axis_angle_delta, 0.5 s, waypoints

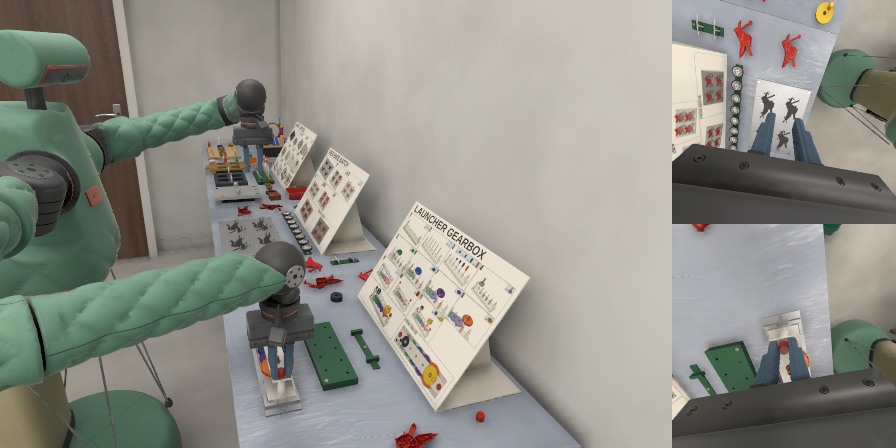R 541 -582 75, 0 -1 -100, -100 -3 0, 14. L 568 53 291, 0 0 -100, -100 -3 0, 25. Base. Camera 449 -1209 613, 27 89 -37, 96 -28 3

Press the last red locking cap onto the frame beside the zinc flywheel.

right position: 0.1 -0.1 0.0; rotation: 0.51 -0.42 0.75 0.8; gripper: 3.4
left position: 0.0 0.0 -0.1; rotation: -0.56 0.25 0.79 0.5
base: 0.0 -0.1 0.0
